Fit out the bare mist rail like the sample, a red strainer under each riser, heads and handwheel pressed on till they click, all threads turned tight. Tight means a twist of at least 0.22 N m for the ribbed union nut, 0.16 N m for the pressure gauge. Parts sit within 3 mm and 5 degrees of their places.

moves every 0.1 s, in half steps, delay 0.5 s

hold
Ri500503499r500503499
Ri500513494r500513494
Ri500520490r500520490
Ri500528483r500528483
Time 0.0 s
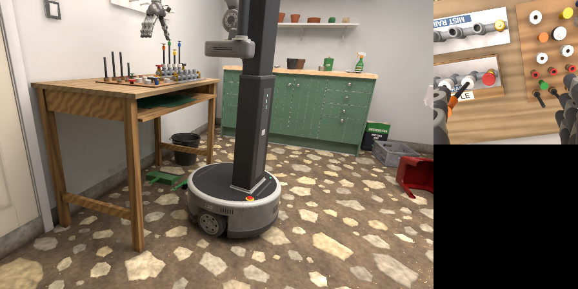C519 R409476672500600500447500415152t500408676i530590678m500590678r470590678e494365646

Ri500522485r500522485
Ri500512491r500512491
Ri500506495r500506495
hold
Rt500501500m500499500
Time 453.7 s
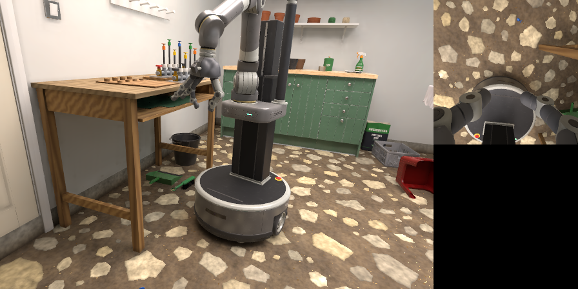C519 R488550499495600503412495548042t500466676i530622660m500531678r470622659e537444576

R500536500e500540503
R500532500e500540503
R500526500e500536506
R500520500e500526503
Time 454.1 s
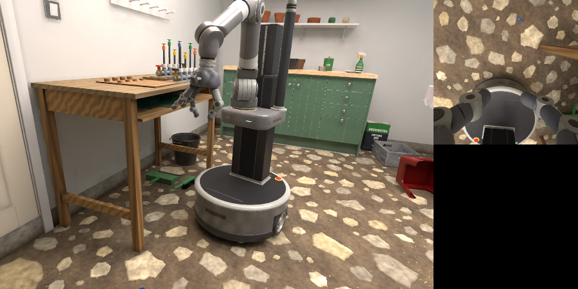C519 R488559499495600503412495548042t500466676i530622660m500531678r470622659e537453576

R499514501e500516500
R500508500
hold
hold
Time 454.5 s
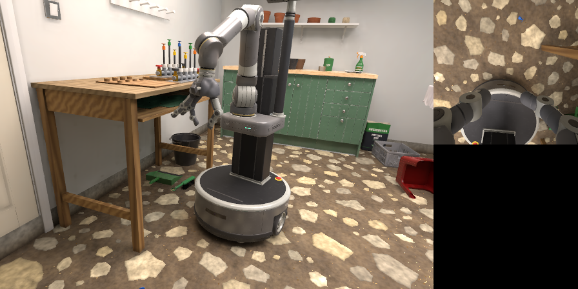C519 R488566499495600502412495548042t500466676i530622660m500531678r470622659e537462577

hold
hold
R500504500
R500510500e500512500
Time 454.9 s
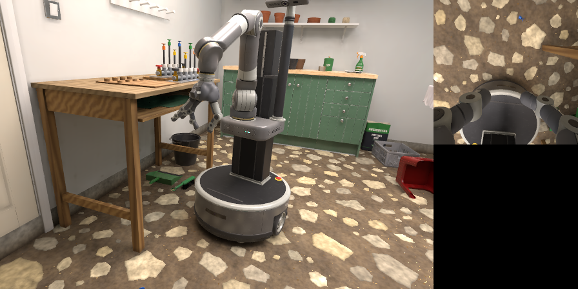C519 R488569499495600502412495548042t500466676i530622660m500531678r470622659e537464577

R500518500e500520500
R499524501e499526501
R500530500e500530500
R500536500e500536500
R500542500e500540500
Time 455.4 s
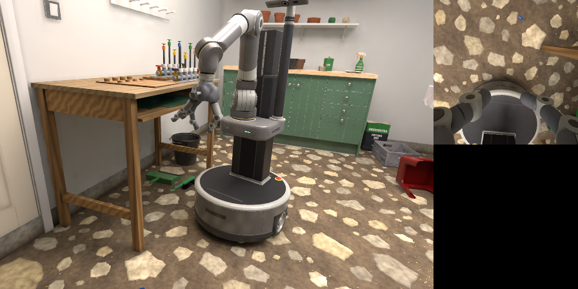C519 R488570499495600502412495548042t500466676i530622660m500531678r470622659e537465577

R499548501e500542497
R500550500e500542497
R500546500e500542497
R500542500e500540500
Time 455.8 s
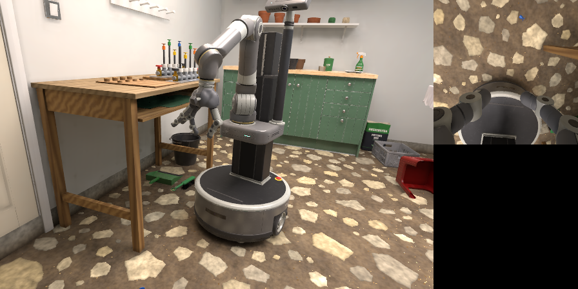C519 R488577499495600503412495548042t500466676i530622660m500531678r470622659e537471577

R500540500e500540500
R500540500e500540500
R500538500e501540501
R500538500e501540501
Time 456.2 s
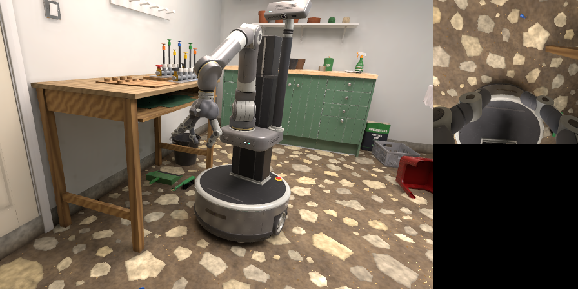C519 R488587499495600503412495548042t500466676i530622660m500531678r470622659e537481576

R500542500e500540500
R500540500e500540500
R500540500e500540500
R500540500e499540501
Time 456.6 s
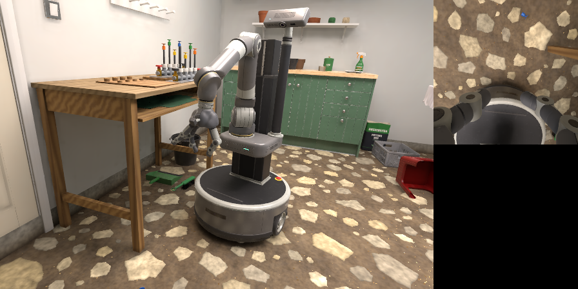C519 R488596499495600503412495548042t500466676i530622660m500531678r470622659e537490576

R500540500e499540501
R500538500e501540501
R500540500e500540500
R500542500e500540500
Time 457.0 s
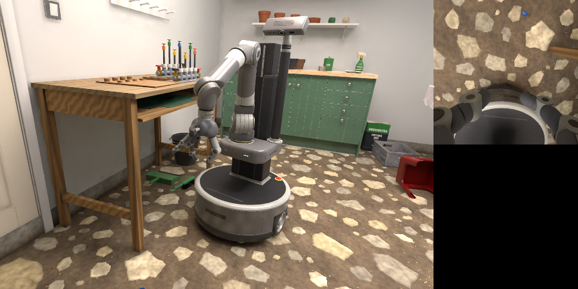C519 R488605499495600502412495548042t500466676i530622660m500531678r470622659e537499576

R499540501e500540500
R499538501e501540501
R500540500e500540500
R501540499e500540500
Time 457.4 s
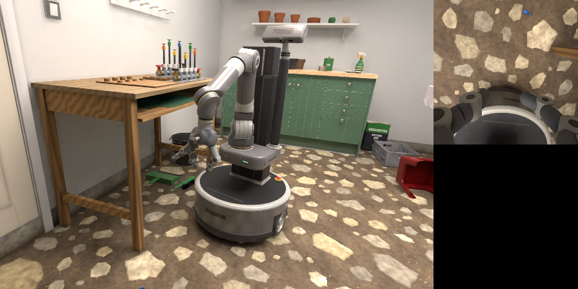C519 R488614499495600502412495548042t500466676i530622660m500531678r470622659e537508576

R500538500e500540500
R500540500e500540500
R500540500e500540500
R501540501e500540500
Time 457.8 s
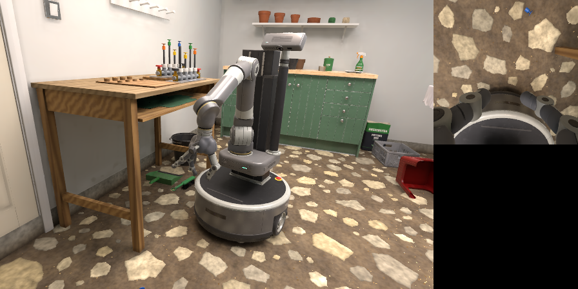C519 R488623499495600502412495548042t500466676i530622660m500531678r470622659e537517576

R500540500e500540500
R500542500e500540500
R500540500e500540500
R500538500e500540500
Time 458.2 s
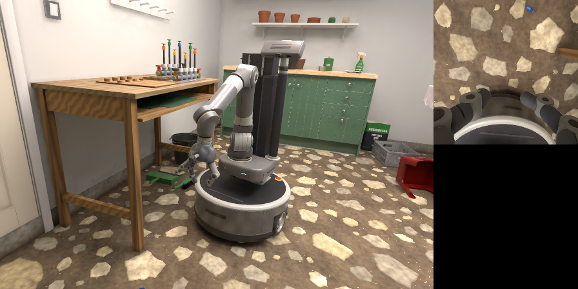C519 R488632499495600503412495548042t500466676i530622660m500531678r470622659e537526576

R500540500e500540500
R500540500e500540500
R500538500e500540500
R500538500e500540500
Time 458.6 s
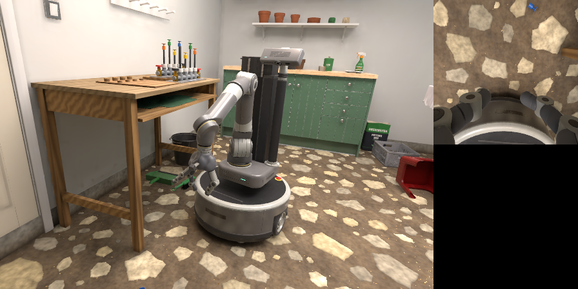C519 R488641499495600503412495548042t500466676i530622660m500531678r470622659e537534576

R500540500e500540500
R500540500e500540500
R500536500e500540503
R500530500e500540506
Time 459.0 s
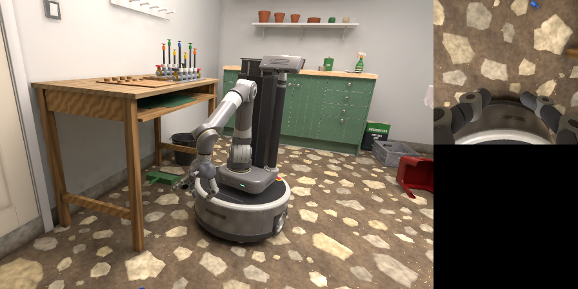C519 R488650499495600503412495548042t500466676i530622660m500531678r470622659e537543576

R500524500e500532506
R500516500e501520501
R500510500e500510500
R500504500
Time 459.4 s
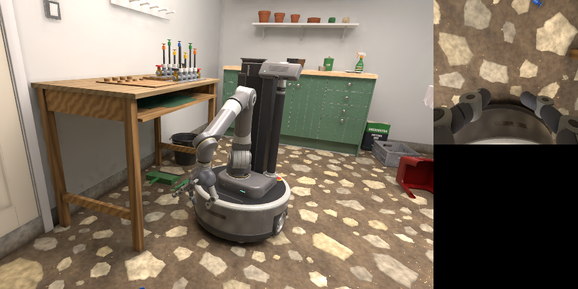C519 R488659499495600502412495548042t500466676i530622660m500531678r470622659e537552576

hold
hold
hold
R482518492500498500500
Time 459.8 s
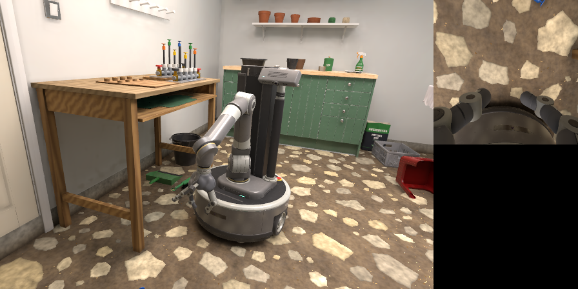C519 R488663499495600502412495548042t500466676i530622660m500531678r470622659e537558577

R461536482499494501500
R442556472494484503500
R428566463490474504500
R425570463487468504500
R428566466486466505500
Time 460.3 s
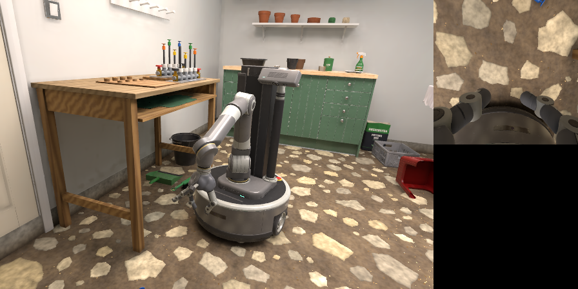C519 R487663499495600502412495548042t500466676i530622660m500531678r470622659e536558575

R432562470484466504500
R436560469484466504500
R437556471484466504500
R442556472484464501500
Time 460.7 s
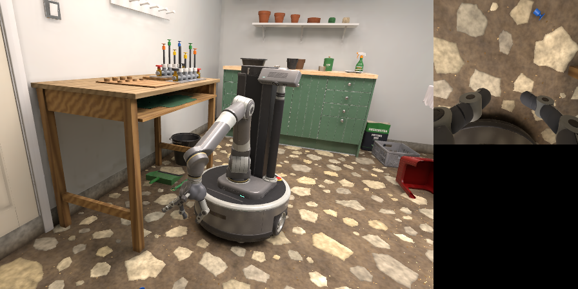C519 R474676492494600497406495534042t500466676i530622660m500531678r470622659e531564562

R440556474483464499500
R440558471483466499500
R437562471485466498500
R437566471485466498500
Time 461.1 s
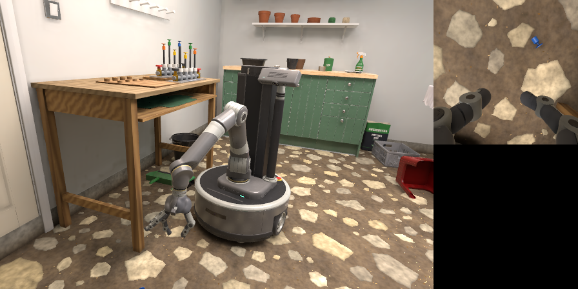C519 R459689485494599486401495509042t500466676i530622660m500531678r470622659e519570555

R433574469483466497500
R433584466485468495500
R437596471489474497500
R450598475490482498500
